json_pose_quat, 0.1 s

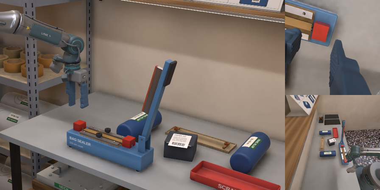R 442 -274 184, 1 -1 -100, 25 97 -1, 50. Base. Camera -1103 -1044 854, 90 27 -34, 31 -95 4
{"arm": {"position": [0.442, -0.274, 0.184], "rotation": [0.003, 0.128, 0.992, -0.003], "gripper": 0.050}, "base": [0.000, 0.000, 0.000]}

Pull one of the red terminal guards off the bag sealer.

{"arm": {"position": [0.441, -0.283, 0.182], "rotation": [0.003, 0.124, 0.992, -0.002]}}
